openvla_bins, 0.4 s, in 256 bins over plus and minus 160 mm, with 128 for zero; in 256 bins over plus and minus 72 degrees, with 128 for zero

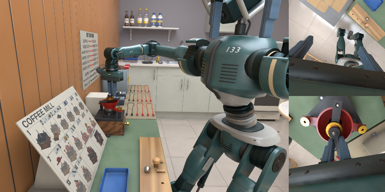R -171 -13 1045, -3 96 27, -92 -13 36, 13. L 183 -127 390, -3 96 26, -43 -25 87, 110. Base. Camera 1224, 3 -96 -26

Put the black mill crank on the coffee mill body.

128 129 128 128 128 128 57 128 128 128 128 128 128 255 128 128 128
